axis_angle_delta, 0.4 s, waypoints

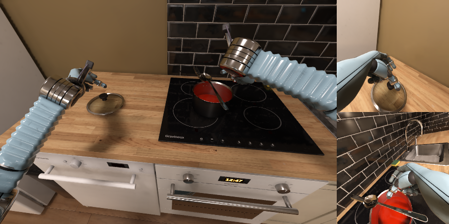R 677 -173 194, 66 45 -60, 44 -88 -18, 41, tips 16 61 127, 26 118 127, 7 119 127, -10 63 72, -21 61 63. L 628 355 148, 65 -42 -64, -58 -81 -6, 62, tips 16 -49 128, 26 -128 127, 7 -128 127, -9 -63 72, -21 -61 63. Camera 129 9 446, 75 8 -66, 11 -99 0

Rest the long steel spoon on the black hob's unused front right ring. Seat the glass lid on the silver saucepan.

right position: 2.7 4.6 -2.5; rotation: -0.78 -0.09 -0.62 17.9; gripper: 4.2; thumb: 0.0 -0.2 0.0; index: 0.0 0.0 0.0; middle: 0.0 0.0 0.0; ring: 0.0 0.0 0.0; little: 0.1 0.0 0.1
left position: 2.1 4.0 -4.9; rotation: -0.33 0.44 0.83 6.9; gripper: 6.2; thumb: 0.0 0.0 0.0; index: 0.0 0.0 0.0; middle: 0.0 0.0 0.0; ring: 0.0 0.0 0.0; little: 0.1 0.0 0.1
